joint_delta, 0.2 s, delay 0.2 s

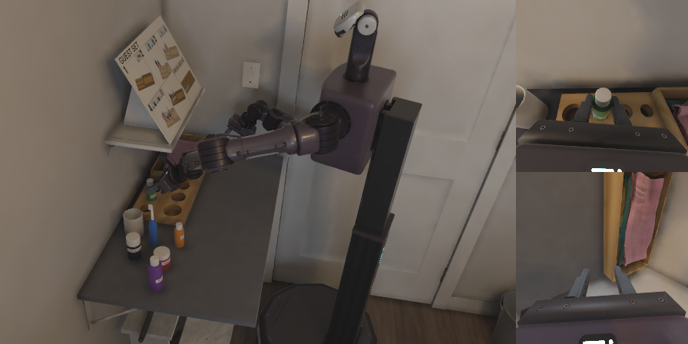R joints 2 1 -15 107 17 -75 67, 558 -148 118, 55 4 -83, 78 34 53, 45. L joints 80 40 -119 84 -15 -45 -51, 669 251 83, 77 16 -61, 21 -98 0, 34. Torso joints 835. Base. Camera -232 1370 1160, 32 -75 -57, -90 -44 7

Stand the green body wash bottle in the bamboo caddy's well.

L500500500500499500500515 B500500500
